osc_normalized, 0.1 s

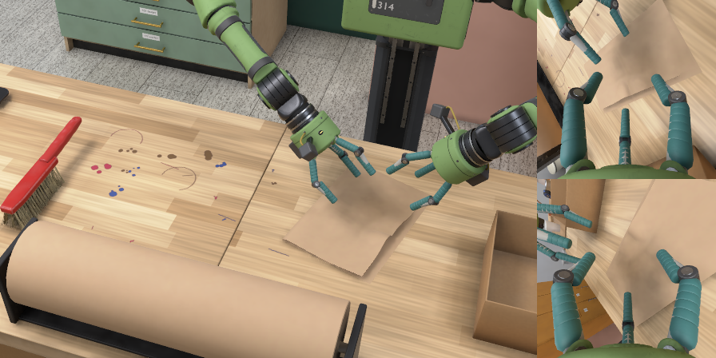R 531 -2 79, 22 76 -61, 75 -54 -39, 92. L 539 97 114, -8 -63 -77, -93 32 -16, 77. Camera 1583 137 1021, -71 -21 -67, -30 95 2

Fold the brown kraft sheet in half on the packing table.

[-0.014, 0.009, -0.074, 0.000, 0.000, 0.000, -0.81, -0.001, -0.003, 0.000, -0.019, 0.069, 0.073, -0.39]
